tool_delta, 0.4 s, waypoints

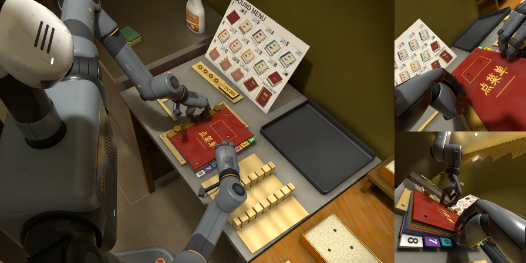R 73 1000 671, -1 77 64, -2 -64 77, 12, tips 17 32 124, 25 61 125, 6 61 124, -14 61 121. L -4 991 826, -1 100 0, -93 0 -38, 15, tips 18 -31 123, 25 -62 123, 6 -63 123, -14 -42 57. Base. Camera 1042, -1 79 61, 100 1 0

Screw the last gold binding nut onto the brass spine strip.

R499500502500500500499t500501499i500501500m500499500r500499500 L496499501500499512486t503465483i499513495m500515494r500501501 B500500500
